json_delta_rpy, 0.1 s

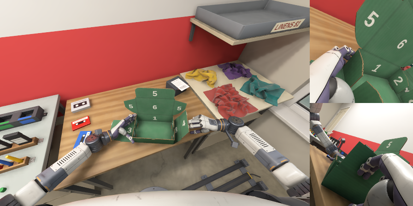R 416 -201 804, 8 77 -63, 7 63 77, 57, tips 15 10 125, 24 83 126, 7 83 126, -10 40 66, -22 39 59. L 454 80 780, -9 -97 -22, -99 10 -3, 96, tips 15 34 109, 21 -128 109, 4 -128 111, -13 -124 110, -28 -119 90. Base. Camera 126 -4 1380, 64 -3 -76, -5 -100 0

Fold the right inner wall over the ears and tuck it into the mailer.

{"right": {"position": {"x": 1.2, "y": 10.8, "z": 8.6}, "rotation": {"roll": 0.2, "pitch": 0.0, "yaw": 0.0}}}
